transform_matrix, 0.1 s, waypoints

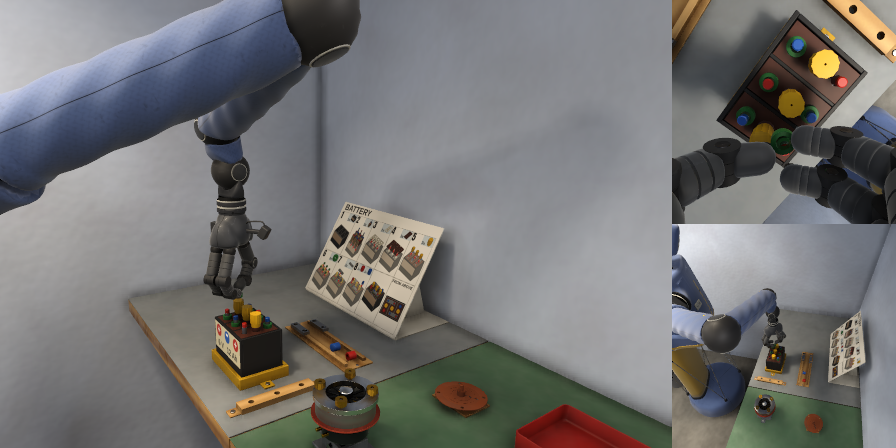R 598 -238 166, 0 0 -100, -95 -31 0, 7, tips 0 -18 159, 15 14 161, -15 8 159. Base. Camera -54 -1042 558, 76 61 -23, 63 -78 1
matrix: 0.309 -0.951 -0.003 0.598 -0.951 -0.309 0.001 -0.238 -0.001 0.002 -1.000 0.166; gripper: 0.007; thumb: 0.000 -0.018 0.159; index: 0.015 0.014 0.161; middle: -0.015 0.008 0.159
base: 0.000 0.000 0.000

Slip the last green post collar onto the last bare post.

matrix: 0.747 -0.664 -0.013 0.572 -0.664 -0.747 0.000 -0.281 -0.010 0.009 -1.000 0.156; gripper: 0.000; thumb: 0.000 -0.015 0.158; index: 0.015 0.010 0.159; middle: -0.015 0.009 0.159
